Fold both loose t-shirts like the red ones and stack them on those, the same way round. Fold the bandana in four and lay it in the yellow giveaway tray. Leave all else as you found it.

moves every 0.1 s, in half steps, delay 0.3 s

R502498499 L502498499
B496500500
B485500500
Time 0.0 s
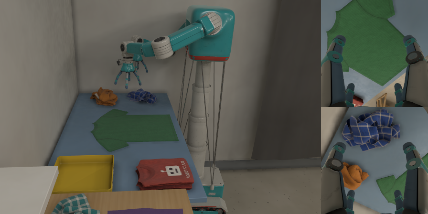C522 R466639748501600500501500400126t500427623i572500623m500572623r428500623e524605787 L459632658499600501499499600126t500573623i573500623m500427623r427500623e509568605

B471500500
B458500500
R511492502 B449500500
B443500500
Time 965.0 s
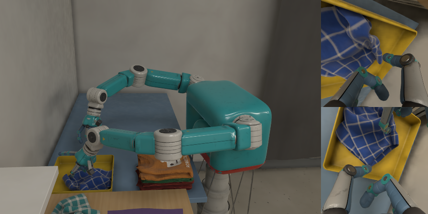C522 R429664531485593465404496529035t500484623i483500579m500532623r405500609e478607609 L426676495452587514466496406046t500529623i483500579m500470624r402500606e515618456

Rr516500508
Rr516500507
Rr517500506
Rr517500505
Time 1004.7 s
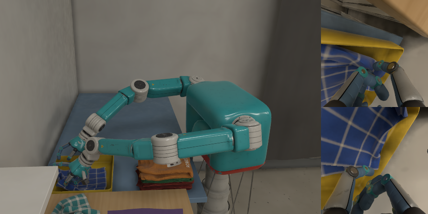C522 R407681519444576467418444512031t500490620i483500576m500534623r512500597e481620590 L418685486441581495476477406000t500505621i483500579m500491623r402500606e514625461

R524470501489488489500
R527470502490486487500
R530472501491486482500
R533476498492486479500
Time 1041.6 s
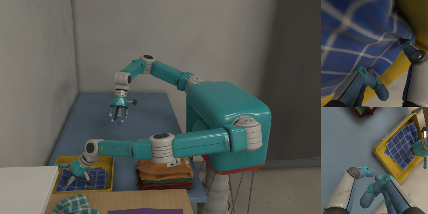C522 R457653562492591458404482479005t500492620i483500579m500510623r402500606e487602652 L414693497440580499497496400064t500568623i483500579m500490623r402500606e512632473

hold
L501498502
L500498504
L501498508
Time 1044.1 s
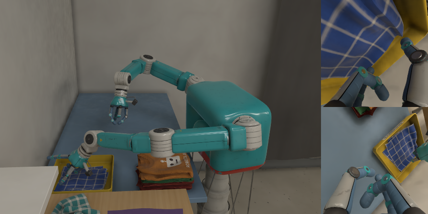C522 R457653562492591458404482479005t500492620i483500579m500510623r402500606e487601652 L413682502440580501496498400064t500568623i483500579m500490623r402500606e511627475

L548432486492518495500
L556430483489520494500
L560430483488522492500e524442439
L563434480490522491500e528446444
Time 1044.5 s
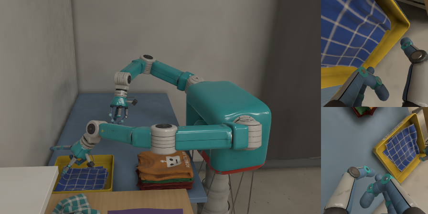C522 R457653562492591458404482479005t500492620i483500579m500510623r402500606e487602652 L418671501442581503488495401064t500568623i483500579m500490623r402500606e512620467

L566434476490522491500e534448444
L569440473488524492500
L571440472488524492500
L576442468489524489500
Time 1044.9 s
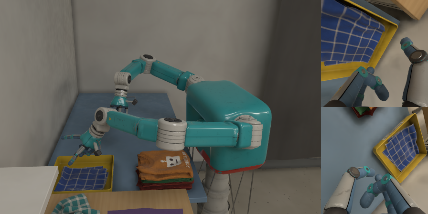C522 R457653562493591458404482479005t500492620i483500579m500510623r402500606e487601652 L431657496447585505472488405064t500568623i483500579m500490623r402500606e517607453

L578444468490524491500
L579448465490524491500
L579452465492522490500
L575456467492522490500
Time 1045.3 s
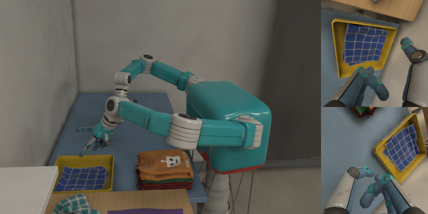C522 R457653562492591458404482479005t500492620i483500579m500510623r402500606e487601652 L447645490453588506455482413064t500568623i483500579m500490623r402500606e526598441

L573460467492522490500e552476463
L568464469495522491500e550478468
L565466473495520493500
L557472476495516493500
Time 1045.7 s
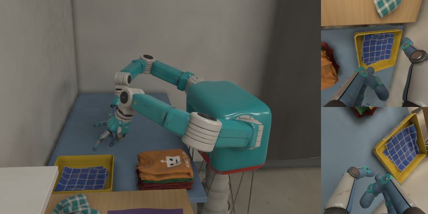C522 R457653562492591458404482479005t500492620i483500579m500510623r402500606e487601652 L466635481461592508438480425064t500568623i483500579m500490623r402500606e540591429

L548476479496514495500
L529484487497508497500
hold
hold
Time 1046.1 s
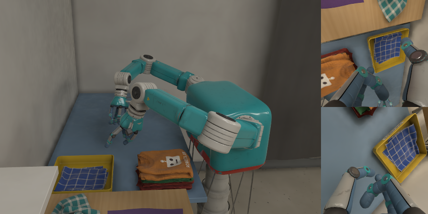C522 R457653562492591458404482479005t500492620i483500579m500510623r402500606e487601652 L478629476466594509427480434064t500568623i483500579m500490623r402500606e549589423

hold
hold
Lt500501500i505500514m500491503r504500503
Lt500503500i524500537m500470506r511500509
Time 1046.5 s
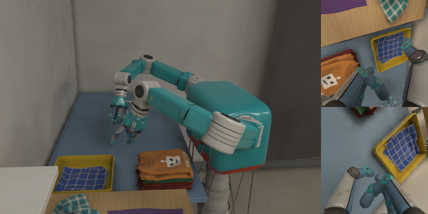C522 R457653562492591458404482479005t500492620i483500579m500510623r402500606e487601652 L479628475467594509427480435064t500568623i483500579m500490623r402500606e550589423

Lt500505500i566500546m500450503r520500514
Lt500505500i577500532m500447497r521500514
Li567500509r516500509
Li540500495
Lm500492497
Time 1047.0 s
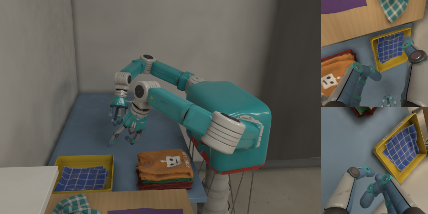C522 R457653562492591458404482479005t500492620i483500579m500510623r402500606e487601652 L479628475467594509427480435103t500572623i518500623m500456630r415500616e550589423

hold
Ri500500501 Lt500499500i503500499
Rt500492504i505500515m500509504r503500503
Rt500475509i526500538m500529507r511500509
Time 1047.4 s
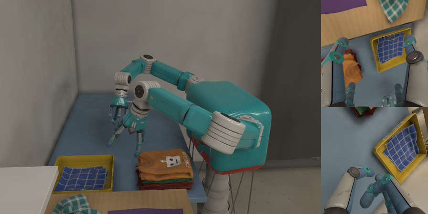C522 R457653562492591458404482479005t500492620i483500579m500510623r402500606e487601652 L479628475467594509427480435126t500574623i571500624m500428624r427500623e550589423

Rt500450507i560500546m500546504r520500514
Rt500448501i580500531m500549498r522500514
Rt500466496i568500509
Rt500480494m500522494
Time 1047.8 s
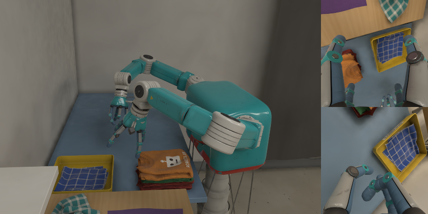C522 R457653562492591458404482479037t500476627i494500604m500527629r408500612e487601652 L479628475467594509427480435126t500573623i573500623m500428623r427500623e550589423

Ri518500495
hold
hold
hold
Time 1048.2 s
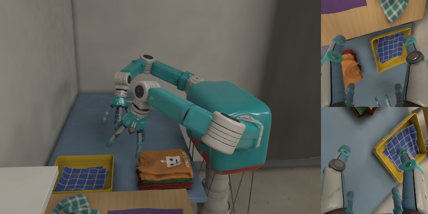C522 R457653562492591458404482479125t500430624i568500625m500569625r426500623e487601652 L479628475467594509427480435126t500573623i573500623m500428623r427500623e550589423

hold
hold
hold
hold
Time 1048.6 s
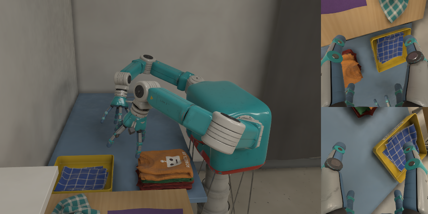C522 R457653562492591458404482479126t500427623i573500624m500572624r427500623e487601652 L479628475467594509427480435126t500573623i573500623m500428623r427500623e550589423

hold
hold
hold
hold
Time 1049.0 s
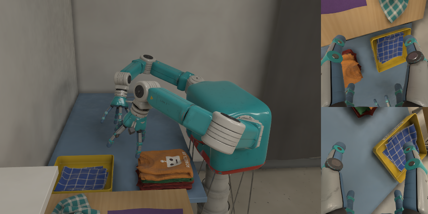C522 R457653562492591458404482479126t500427623i573500624m500572624r427500623e487601652 L479628475467594509427480435126t500573623i573500623m500428623r427500623e550589423

hold
hold
hold
hold
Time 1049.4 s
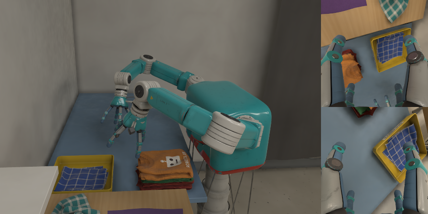C522 R457653562492591458404482479126t500427623i573500624m500572624r427500623e487601652 L479628475467594509427480435126t500573623i573500623m500428623r427500623e550589423

done
